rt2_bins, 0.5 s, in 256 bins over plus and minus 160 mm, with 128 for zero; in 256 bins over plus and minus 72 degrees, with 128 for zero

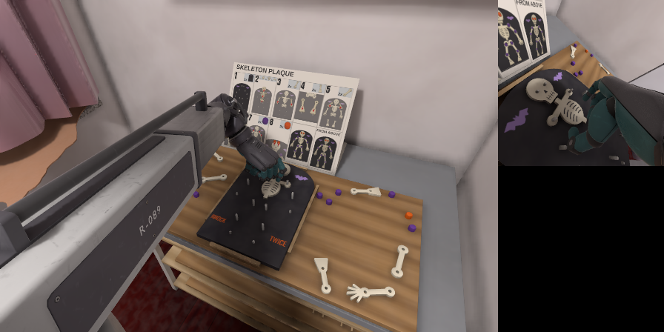R 602 253 834, 0 -2 -100, 33 -94 2, 35, tips 14 10 113, 15 85 113, 7 36 86, -9 31 78, -18 32 70. Base. Camera 194 -149 1382, 49 57 -66, 72 -69 -6

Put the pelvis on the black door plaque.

0 49 177 129 129 128 119 160 128 128 128 128 128 128 128 128 128 128 128 128 128 128 128 128 128 128
